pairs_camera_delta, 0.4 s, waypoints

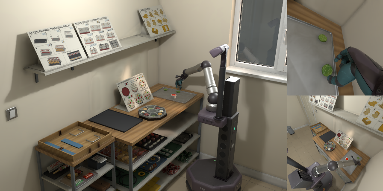R 381 -84 3823, 0 93 37, -48 -33 81, 31, tips 15 15 124, 15 79 125, 7 44 74, -10 40 66, -21 39 59. Base. Camera 1406, 0 -93 -37

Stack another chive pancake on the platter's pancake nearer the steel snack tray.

position x=+0 y=+36 z=+13 grip=+4 thumb thumb_x=+0 thumb_y=-3 thumb_z=+0 index index_x=+0 index_y=+3 index_z=+0 middle middle_x=+0 middle_y=+0 middle_z=+0 ring ring_x=+0 ring_y=+1 ring_z=-1 little little_x=+0 little_y=+0 little_z=+0 | base forward=+0 left=+0 turn_left=+0.0
